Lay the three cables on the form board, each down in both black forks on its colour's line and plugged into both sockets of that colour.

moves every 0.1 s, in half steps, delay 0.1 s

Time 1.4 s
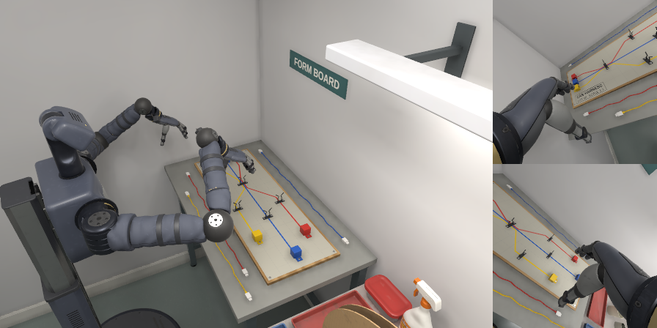C534 R483702530500600500585500553096t515488623i521606624m504606625r487607622l472604602e473686443 L409716619500600500415500447096t515512623i521394624m504394625r487393622l472396602e322713614

hold
Lm500502500
Li498500500m500519499r500511501l500502501
Li496500500m500544485r500542494l502524507
Li495500500m501556462r502564467l506554496
Lm502542456r503552448l507562468
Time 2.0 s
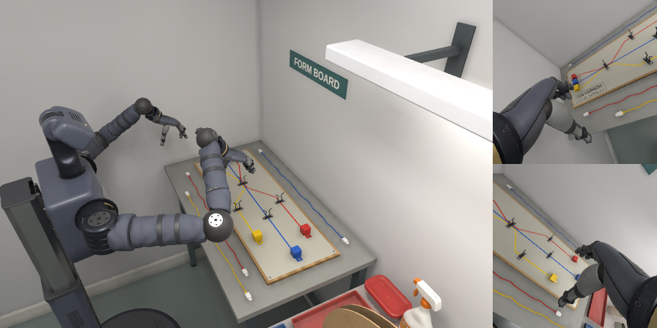C534 R483702530500600500585500553096t515488623i521606624m504606625r487607622l472604602e473686443 L409716619500600500415500447081t515512623i518394624m504438610r488436614l474422609e322713614

Li498500500m502519468r502525456l504539454
Ll502512462
Lm501501493r500500495
Lm500500495r500499495l501499494
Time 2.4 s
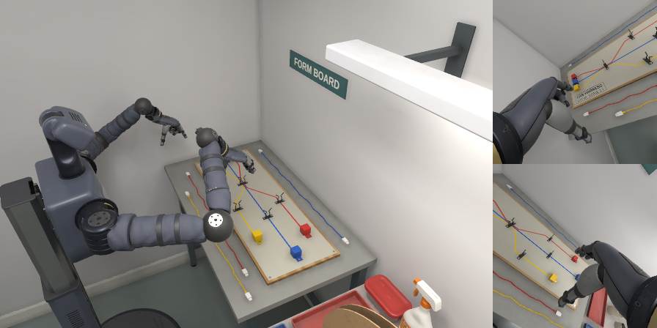C534 R483702530500600500585500553096t515488623i521606624m504606625r487607622l472604602e473686443 L409716619500600500415500447072t515512623i516395624m506457579r490461571l478461563e322713614

Rm500498500 Lr500500498
Ri498500500m500481499r500489501l500498501 Lr500500498l500500499
Ri496500500m500456485r500458494l502476507 Lr500500498
Ri495500500m502444462r502436467l506446496 Lr500500498
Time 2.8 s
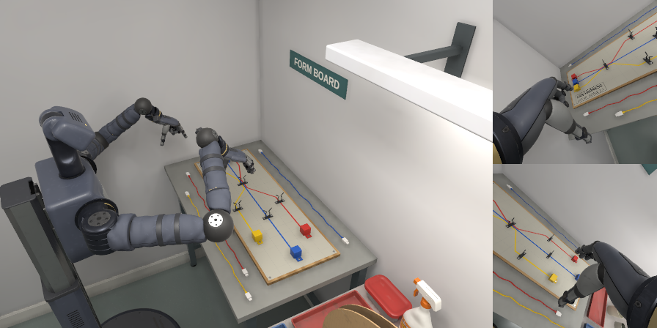C534 R483702530500600500585500553092t515488623i519606624m504585623r487591622l472598605e473686443 L409716619500600500415500447072t515512623i516395624m506456574r490460568l479461560e322713614

Rm502458456r503448447l507438468
Ri498500500m502481468r502475456l504461454 Lr500500499
Rl502488462
Rm500499493
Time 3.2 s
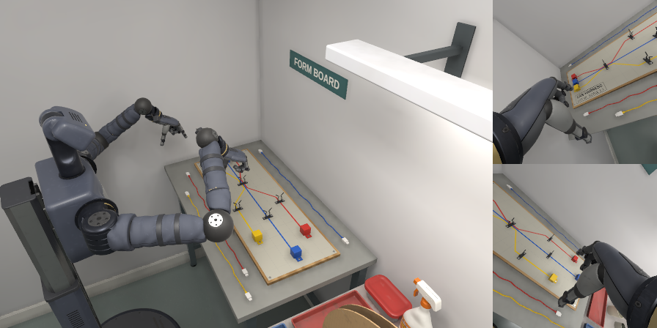C534 R483702530500600500585500553071t515488623i516604624m506544580r490539572l478538570e473686443 L409716619500600500415500447072t515512623i516395624m506456574r490460566l479461560e322713614

Rm500500495r500501495l501501494
Rr500500498l500500498 B505500500
Rr500500498 B518500500
Rr500500498 B534500501
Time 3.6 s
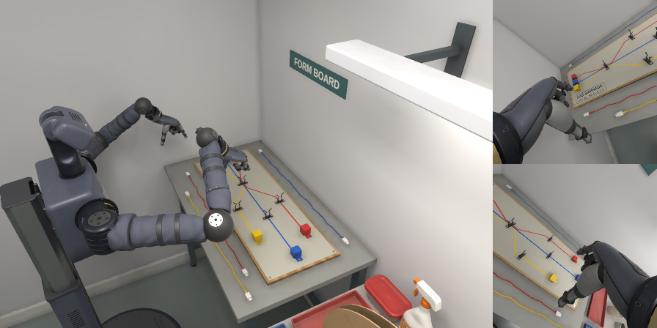C534 R484702530500600500585499553072t515488623i516605624m506544574r490539568l479539560e476686444 L410715620501600500415501447072t515512623i516395624m506456574r490460566l479461560e325713616

Rr500500498 B543500501
Rr500501499 B543500501
Rr500501499 B534500500
B518500500
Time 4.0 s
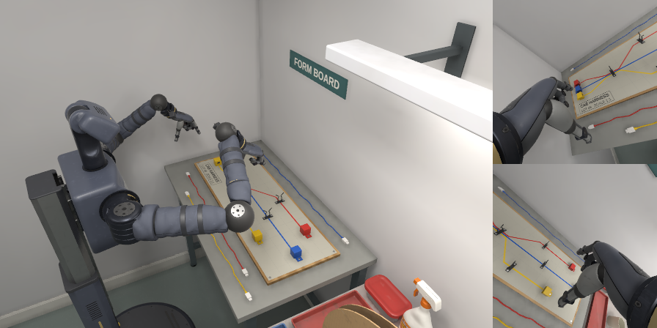C534 R502704542499600499585501553072t515488623i516605624m506544574r490540566l478539560e490686453 L427717631499600499415499447072t515512623i516395624m506456574r490460566l479461560e339713625

B504500493
B498500480
B498500462
R501498493 L504498494 B499500447
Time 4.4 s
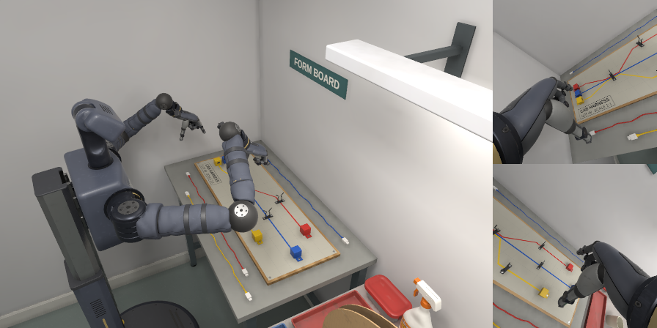C534 R501701533501600500587499548072t515488623i516605624m506544574r490540566l478539560e489686447 L432715626501600500413501452072t515512623i516395624m506456574r490460566l479461560e346713627

B500500436
R517510502 B501500431
B501500432
B500500437
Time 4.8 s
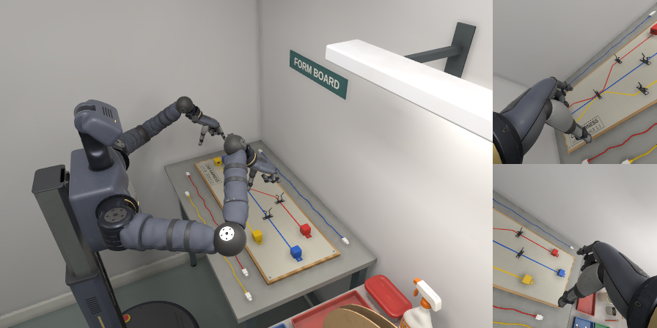C534 R510703505499600500595501530072t515488623i516605624m506544574r490540566l478539560e478686423 L460716610499600500405499470072t515512623i516395624m506456574r490460566l479461560e374713627

B499500446
B500500459
R503502505 B500500476
L503502505
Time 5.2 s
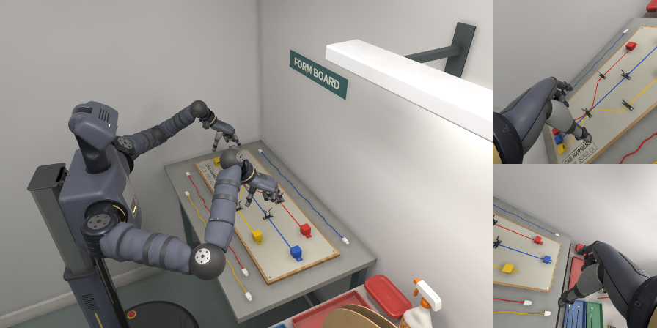C534 R510702487500600500598500518072t515488623i516605624m506544574r490540566l478539560e470686410 L473716597500600500402500482072t515512623i516395624m506456574r490460566l479461560e390713625

R498500505 L496500506
hold
hold
R502500499 L501500497
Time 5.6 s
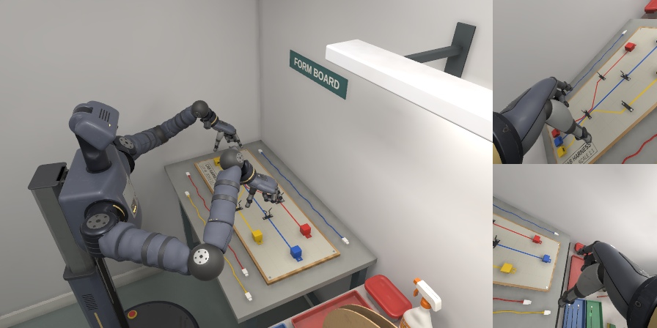C534 R509702487500600500598500518072t515488623i516605624m506544574r490540566l478539560e469686409 L473716597500600500402500482072t515512623i516395624m506456574r490460566l479461560e391713625

hold
hold
hold
hold
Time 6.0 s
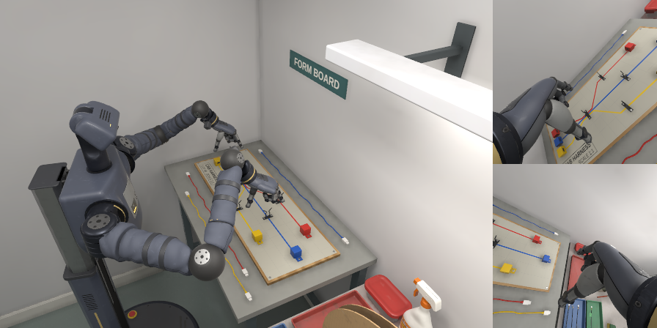C534 R510703487500600500598500518072t515488623i516605624m506544574r490540566l478539560e469686410 L473716597500600500402500482072t515512623i516395624m506456574r490460566l479461560e391713625

Le508514494
Le520532483
Le526542476
Le526538476
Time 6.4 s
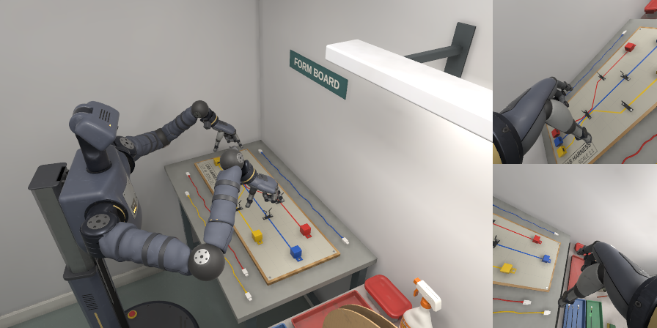C534 R510702487500600500598500518072t515488623i516605624m506544574r490540566l478539560e469686410 L473716597500600500402500482072t515512623i516395624m506456574r490460566l479461560e394718622

hold
hold
hold
R495516494500498500500t500508501i499492501 L488512502503498501500t500492501i500508501e476494510
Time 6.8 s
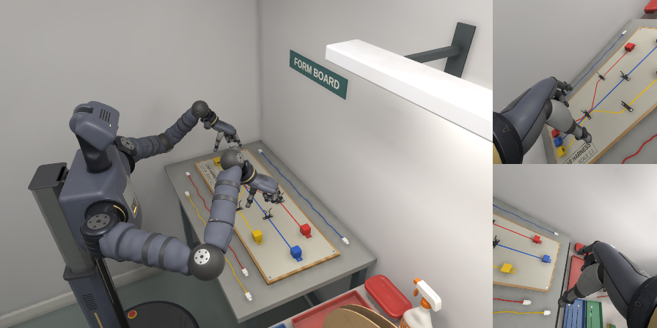C534 R510702487500600500598500518072t515488623i516605624m506544574r490540566l478539560e469686410 L473716597500600500402500482072t515512623i516395624m506456574r490460566l479461560e396721620

R491536487497496499500t500512501i499489501 L472530503503496501500t500488501i500511501e447488520
R484560477497494499500t500512501i500488501 L454548506505494502500t500488501i500512501e423494522
R478576471497494499500t500512500i500487500 L441562508508492503500t500488500i500513500e410500517
R476584467495492498500t500513500i500487500 L435570509510492502500t500487500i500514500e403498512
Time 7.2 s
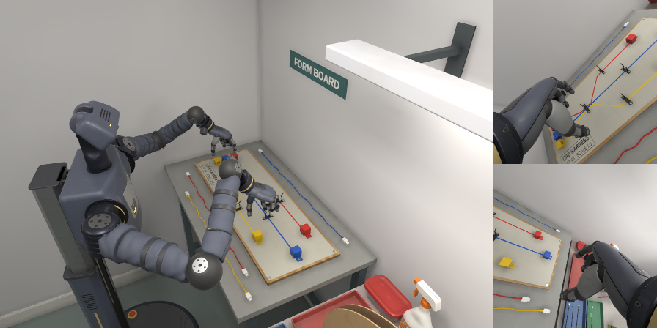C534 R507714483501600498598500522051t515501624i515591625m506544574r490540566l478539560e466692403 L464725599499600504403500478051t515499624i516409625m506456574r490460566l479461560e381720624

R478588466495490498500t500513500i500487500 L430572509511492503500t500487500i500513500e402498506
R476588467495490498500t500513500i500487500 L429572510509490504500t500487500i500513500e406506497
R475588465495490498500t500511500i500488500 L427572511509490504500t500489500i500512500e410522483
R475586465495488498500t500509500i500488500 L427574511512490505500t500491500i500512500e415538470
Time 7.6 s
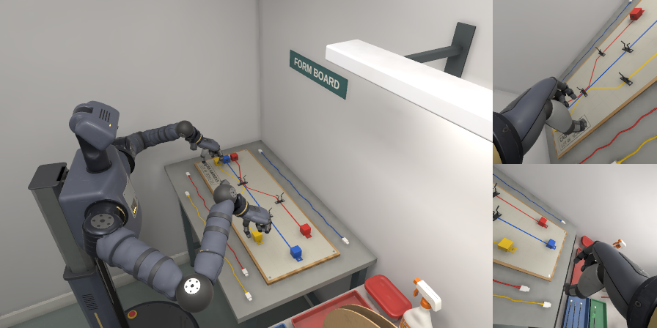C534 R502733475502600494596499529027t515517624i515575625m506543574r490540566l478539560e459700393 L450740601497599511404500471027t515483624i516426625m506456574r490460566l479461560e361722624

R476582467495490498500t500508500i500495500 L429576510512490505500t500491500i499504500e416548455
R481570472495492498500t500507500i500495500 L439582509509490504500t500493500i499504500e421556444
R483560475496492500500t501511498i502487497m500500499r500500499l501500499 L448590509509492504500t501489498i501513497m500500499r500499499l500500499
R483564475497492499500t500501500i500498500m500500501r501500500l501500500 L448590509509492504500t500499500i500502500m500500501r500499500l501500500
